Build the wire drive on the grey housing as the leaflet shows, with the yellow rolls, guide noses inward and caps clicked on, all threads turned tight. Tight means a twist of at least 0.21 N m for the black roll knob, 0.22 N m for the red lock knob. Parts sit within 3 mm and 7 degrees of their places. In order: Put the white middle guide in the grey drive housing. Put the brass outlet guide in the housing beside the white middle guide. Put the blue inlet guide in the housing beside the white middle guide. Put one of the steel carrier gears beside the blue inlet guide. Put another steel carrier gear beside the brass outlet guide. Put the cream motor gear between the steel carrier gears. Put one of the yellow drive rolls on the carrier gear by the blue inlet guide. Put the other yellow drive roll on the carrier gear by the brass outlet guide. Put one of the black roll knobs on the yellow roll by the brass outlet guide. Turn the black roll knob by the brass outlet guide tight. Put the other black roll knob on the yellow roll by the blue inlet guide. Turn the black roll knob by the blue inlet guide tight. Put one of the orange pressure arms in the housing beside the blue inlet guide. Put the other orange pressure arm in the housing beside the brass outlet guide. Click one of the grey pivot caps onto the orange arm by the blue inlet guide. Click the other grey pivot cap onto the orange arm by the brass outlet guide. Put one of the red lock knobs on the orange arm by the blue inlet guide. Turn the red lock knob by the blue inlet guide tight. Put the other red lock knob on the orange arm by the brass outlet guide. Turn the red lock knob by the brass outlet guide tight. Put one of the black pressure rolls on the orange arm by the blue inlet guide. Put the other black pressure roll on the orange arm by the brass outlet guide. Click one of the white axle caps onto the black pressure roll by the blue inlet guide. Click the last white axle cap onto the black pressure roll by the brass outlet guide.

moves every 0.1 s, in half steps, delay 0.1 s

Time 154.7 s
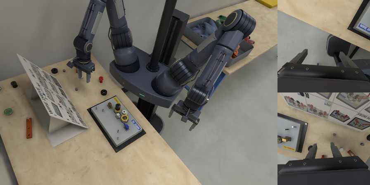C550 R447707436496600492413501550046e475585480 L581705374500600500418500557110e609588419

R388504574497502503500
R386504574495502505500
R386506574
R388506574497502505500
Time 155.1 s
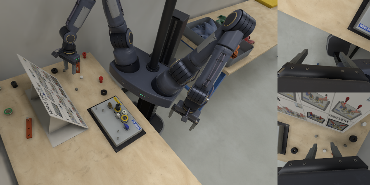C550 R424708451494599488414501551046e467588485 L581705374500600500418500557110e609588419

R389506570497502503500
R387504568495502505500
R383506552495500505500
R377506534495500505500
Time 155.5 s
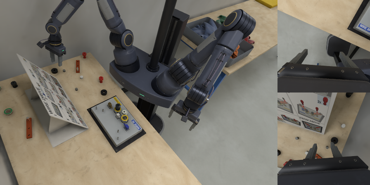C550 R401709465492599485415501552046e457592484 L581704374500600500418500557110e609588419

R378506499495502505500
R380506471495502505500e432558460
R383506443495502505500
R391504426495502505500
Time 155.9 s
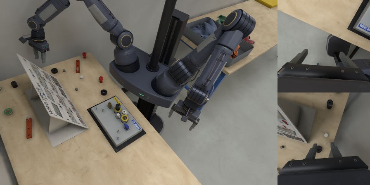C550 R376711467489598482415500552046e442603479 L581704375500600500418500557110e609588419

R401504412495502505500
R413504407495502503500
R431510401495502503500
R450520408495502505500
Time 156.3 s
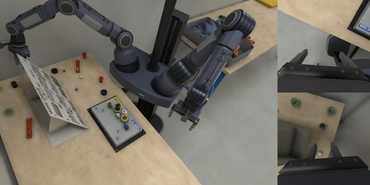C550 R355712451487597479415501553046e430618470 L581704374500600500418500557110e609588419

R471536430
R486548459
R496544482
R501530496
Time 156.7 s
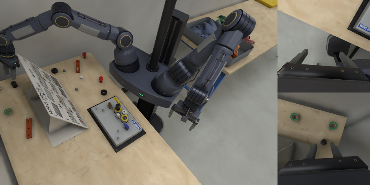C550 R347719437486596477416501554046e425629463 L581704374500600500418500557110e609588419

R502512501
hold
hold
hold
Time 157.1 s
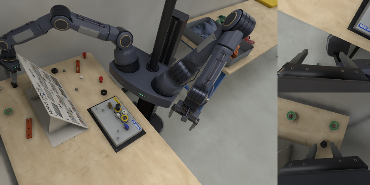C550 R347724436485596476416500554046e424632463 L581704374500600500418500557110e609588419

hold
hold
hold
R504496499
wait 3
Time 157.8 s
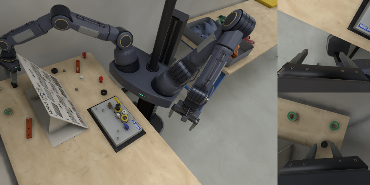C550 R347724436485596476416500554046e424631462 L581704374500600500418500557110e609588419

R500510500
R500522500
R500534500
R500536500
R502532501
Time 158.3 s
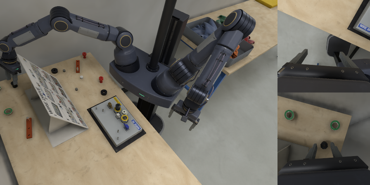C550 R347728435485596476416500554046e423634462 L581704374500600500418500557110e609588419

R502522501
R502508501
hold
hold
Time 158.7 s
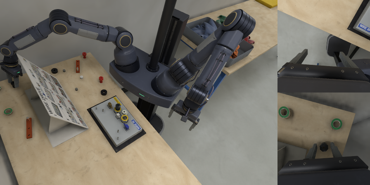C550 R347733435485596476416500554046e422637462 L581704374500600500418500557110e609588419

R502498501500500500469
hold
hold
hold
hold
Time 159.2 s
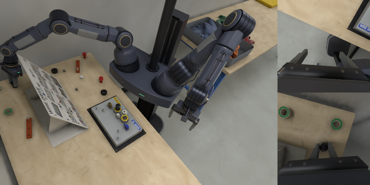C550 R347733435485596476416500554028e422637462 L581704374500600500418500557110e609588419

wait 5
R502482501e506492491
R505462505
R511440521
R521432545
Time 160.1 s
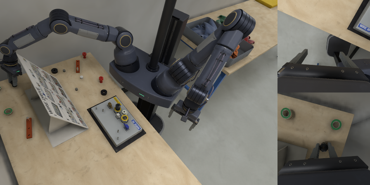C550 R347730435485596476416500554027e423635461 L581704374500600500418500557110e609588419

R540444577500498500500
R561466601
R582482604501498498500
R601486595501496498500
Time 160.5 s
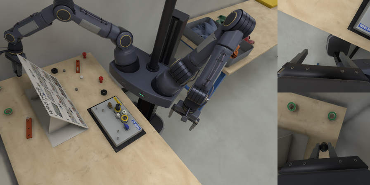C550 R354720449485596476415500553027e428620469 L581705374500600500418500557110e609588419

R615486584
R620486571500496500500
R629484544500496500500
R635484514501496498500
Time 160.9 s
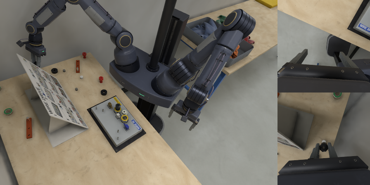C550 R376717466486596476414500551027e439605482 L581704374500600500418500557110e609588419

R630484476501496498500
R625486450501496498500
R620488430501496498500
R615488423501496498500e556470490
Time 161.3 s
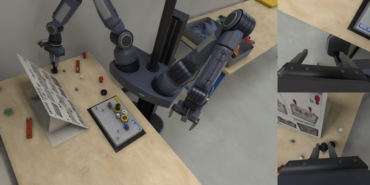C550 R402714463486596475413500549027e454594488 L581704374500600500418500557110e609588419

R616486419
R614486420500496500500
R614486420
R609488423500496500500e542486480
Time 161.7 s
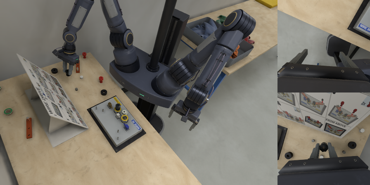C550 R426712447487596476412500547027e465588486 L581704374500600500418500557110e609588419

R612486420e545486470
R614486420499496498500e555486456
R614486420e567488447
R616486421498498499500e578492448
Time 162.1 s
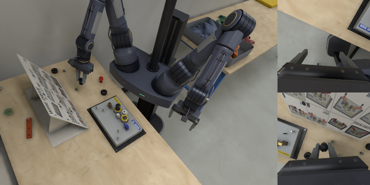C550 R448709431488596476411500545027e475585479 L581704374500600500418500557110e609588419

R616486421500496500500
R616486419
R614488420499496498500
R616486421
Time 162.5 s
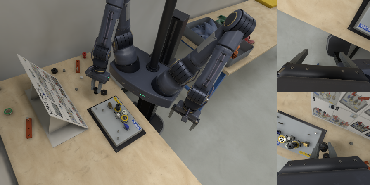C550 R471707414488596476410499543027e493584468 L581705374500600500418500557110e609588419

R616486419499496498500
R616486421
R610492425499496498500
R598500433
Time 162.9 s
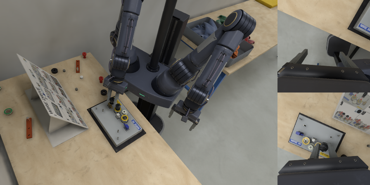C550 R495704397488596475409500541027e509587461 L581705374500600500418500557110e609588419

R573522449
R543544470501498498500
R520548487
R505534497
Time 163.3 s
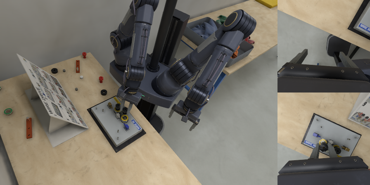C550 R510709386489596475408500540027e520593452 L581705374500600500418500557110e609588419

R499516502
hold
hold
hold
hold
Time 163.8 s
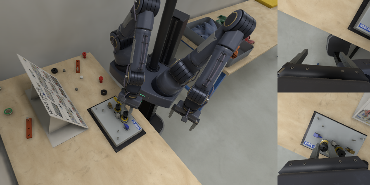C550 R511713385490596475408501539027e520595448 L581705374500600500418500557110e609588419

R499500504
R497500503
R497500503
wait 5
R499500504499500502500
R497504503
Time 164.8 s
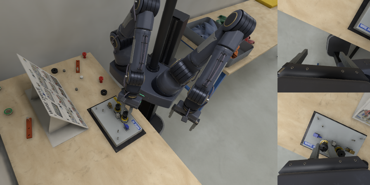C550 R511713385490596475408501539027e520595448 L581705374500600500418500557110e609588419

R497508503
R497508503
R499508504
R499508502
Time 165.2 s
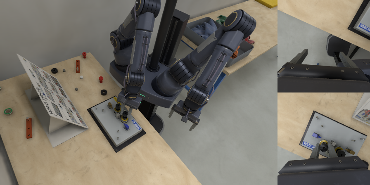C550 R510715386489596475408500539027e521596447 L581705374500600500418500557110e609588419

R499508502
R499508504
R499506504
hold
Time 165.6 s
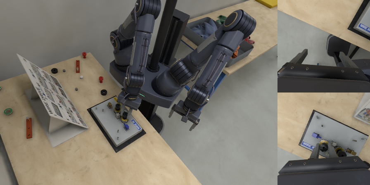C550 R510717386489596475408500539027e521597446 L581705374500600500418500557110e609588419

R499500504
hold
hold
R499500504500500500510
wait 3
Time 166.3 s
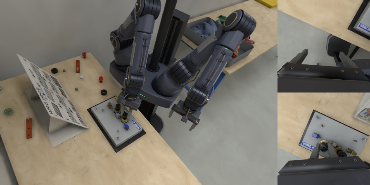C550 R510717386489596475408500539033e521597446 L581705374500600500418500557110e609588419

hold
hold
R499498502502488501500
R501498502502472501500
R502500501504448499500
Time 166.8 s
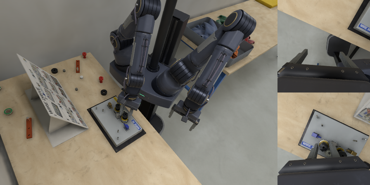C550 R511717386490596475407499537037e521597445 L581705374500600500418500557110e609588419

R504500501507426498500
R503500503509408498500
R505498503508404500500
R505498505508400502500
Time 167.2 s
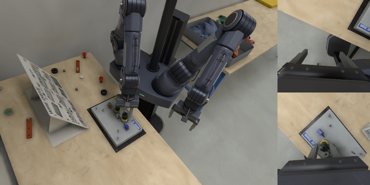C550 R511717386502597478401500490037e504595442 L581705374500600500418500557110e609588419

R503498505507400504500e420518481
R501498504507400506500
R500500506504398507500
R500500506504398507500
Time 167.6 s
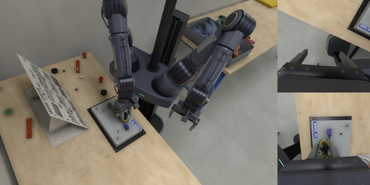C550 R512717386512599488431500428037e486598438 L581705374500600500418500557110e609588419

R498500506504402507500
R499500504502402509500
R497500503500402508500
R497500505498400508500
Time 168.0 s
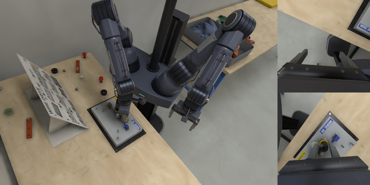C550 R512717387510599499496500400037e477603434 L581705374500600500418500557110e609588419

R495500503496400507500
R498500501494404507500
R498500501494410507500e492510492
R498498501495426505500
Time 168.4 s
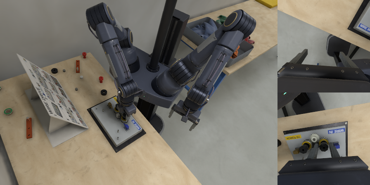C550 R511718387504600502562499422037e473607432 L581705374500600500418500557110e609588419

R499498502495440503500
R499500502498458501500
R499500502498474501500
hold
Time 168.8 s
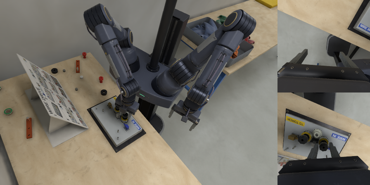C550 R511718387501600501590500456037e471608431 L581705374500600500418500557110e609588419

hold
R499498502500500500500
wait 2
R499500502500506500482
R499500502500518500500
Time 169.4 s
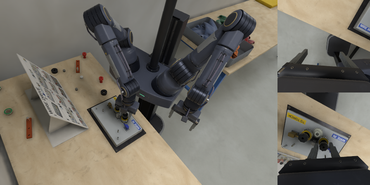C550 R511718386500600500592500461037e471608431 L581705374500600500418500557110e609588419

R499498504500552500500
R501498504500586500500
R501498502500606500500
R501498502500612500500
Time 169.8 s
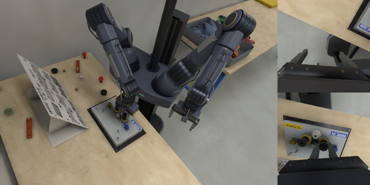C550 R511718386500600500574500432027e474607432 L581705374500600500418500557110e609588419

R501498502500610500500
R501498502500610500490
R501498502500608500500
R502498501500610500500e552484507
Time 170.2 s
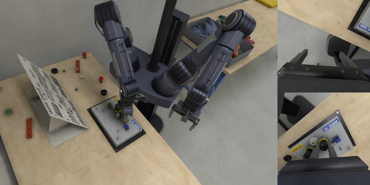C550 R511718387500600500504500400027e482603433 L581705374500600500418500557110e609588419

R502498501500610500500
R502498501499608502500
R502498501500610500500
R500498500500610500500
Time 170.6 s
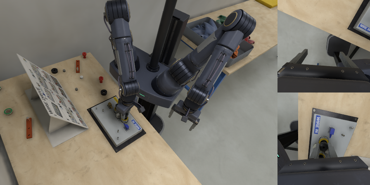C550 R511718387500600500432500426027e492600435 L581705374500600500418500557110e609588419

R500498500500610500500
R500498500500608500500
R500498500500610500500
R500498500499610502500
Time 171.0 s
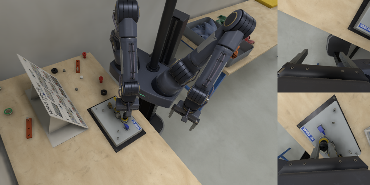C550 R511718387500600501400500496027e501599436 L581705374500600500418500557110e609588419

R498498499499612502500
R498498499498612501500
R498498499498612501500
R498498499499608502500
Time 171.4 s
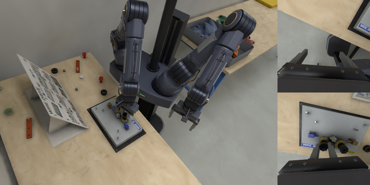C550 R511718387500600501427500568027e511599437 L581705374500600500418500557110e609588419

R498498499500610500500
R498498499500604500500
R498498501499566502500e540512506
R498498501499526502500
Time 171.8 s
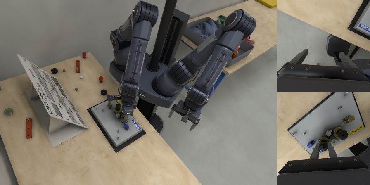C550 R511718387501600501494499600027e520601438 L581705374500600500418500557110e609588419

hold
hold
R498498501500492500510
R498498501500480500500
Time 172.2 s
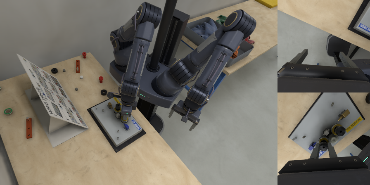C550 R511718387500600500506499600027e523602439 L581705374500600500418500557110e609588419

R498498501500444500500
R498498501500406500500
R499500504500384500500
R499500504500382500500
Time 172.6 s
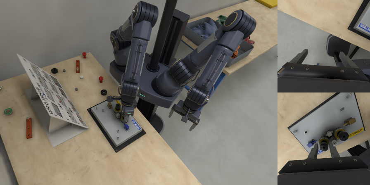C550 R511718386500600501470499595037e518601438 L581705374500600500418500557110e609588419

R499498502500380500500
R499498502500382500500
R499498502498382499500
R499500504500382500500
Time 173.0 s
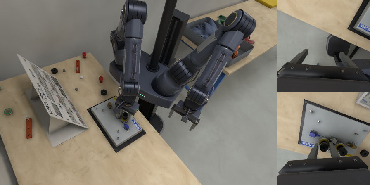C550 R511718386500600501409499541037e507599437 L581705374500600500418500557110e609588419

R499500504500384500500
R499498502500384500500
R499498502500380500500e454504494
R499498502500384500500
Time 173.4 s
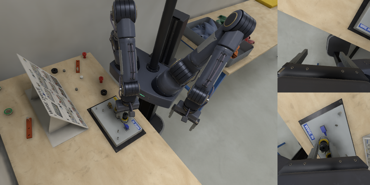C550 R511718386500600500409500459037e496600435 L581705374500600500418500557110e609588419

R501498504500382500500
R499498504500382500500
R499500504500382500500
R499500502500382500500
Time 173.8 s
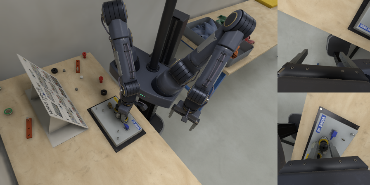C550 R511718386500600500469500405037e487602434 L581705374500600500418500557110e609588419

R501500502500382500500
R499498502501384498500
R499498504501382498500e460518494
R499498504500382500500
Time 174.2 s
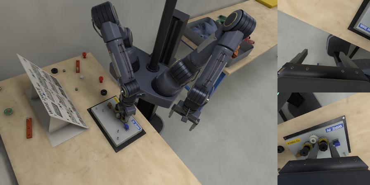C550 R511718386500600500549500413037e477605432 L581705374500600500418500557110e609588419

R501500502498382499500
R499500502500390500483
R499500502500436500500
R499498502500492500500
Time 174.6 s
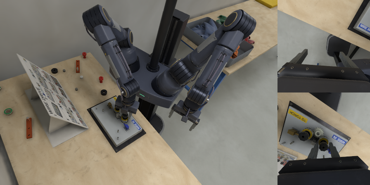C550 R511718386500600500597500478037e469610431 L581705374500600500418500557110e609588419

R501498504500550500500
R499498504500594500500
R499498502500612500500
R501498502500620500500
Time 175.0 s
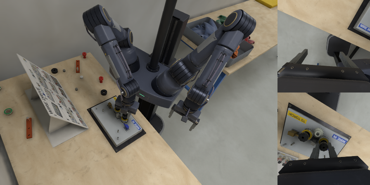C550 R511718386500600500590500456027e471608431 L581705374500600500418500557110e609588419

R501498502500616500490
R501498502500618500500
R501498502500618500500
R501498502500618500500
